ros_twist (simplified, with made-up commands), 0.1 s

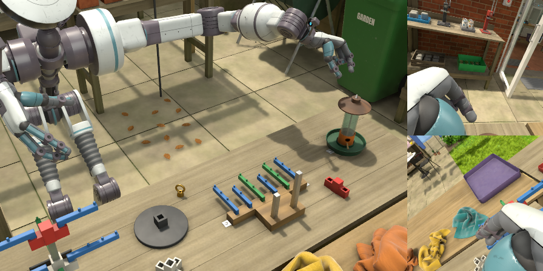R 671 -97 451, 19 84 -51, 84 -41 -37, 119, tips 21 -14 152, 30 130 154, 6 130 155. L 619 892 294, 69 7 -72, 12 -99 2, 28, tips 22 -25 153, 22 -92 155, 9 -54 92. Camera 1573 -246 1079, -68 40 -61, 51 86 0

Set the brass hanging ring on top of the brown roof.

right_twist: {linear: {x: 0.000, y: 0.000, z: 0.000}, angular: {x: 0.00, y: 0.00, z: 0.00}}
right_gripper: {position: 0.119}
right_thumb: {thumb_x: 0.000, thumb_y: 0.000, thumb_z: 0.000}
right_index: {index_x: 0.000, index_y: 0.000, index_z: 0.000}
right_middle: {middle_x: 0.000, middle_y: 0.000, middle_z: 0.000}
left_twist: {linear: {x: 0.001, y: 0.000, z: 0.000}, angular: {x: 0.00, y: 0.00, z: 0.00}}
left_gripper: {position: 0.038}
left_thumb: {thumb_x: -0.005, thumb_y: 0.080, thumb_z: 0.010}
left_index: {index_x: 0.015, index_y: -0.076, index_z: 0.010}
left_middle: {middle_x: -0.005, middle_y: -0.010, middle_z: 0.124}
